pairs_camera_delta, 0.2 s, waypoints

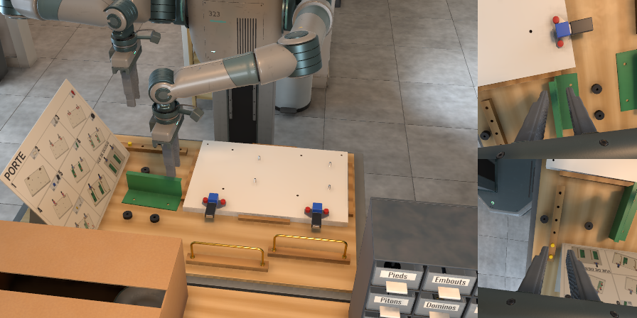R -305 -175 1647, 1 77 64, -14 63 -76, 32. L -177 22 1540, 2 76 65, -19 64 -75, 32. Base. Camera 1935, -1 -76 -65

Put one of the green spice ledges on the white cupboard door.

R: position x=-5 y=-4 z=+3 rotation rx=+0.6 ry=-0.2 rz=+0.1 | L: position x=-58 y=+1 z=+24 rotation rx=-0.2 ry=+0.3 rz=+0.9 | base forward=+0 left=+0 turn_left=+0.0
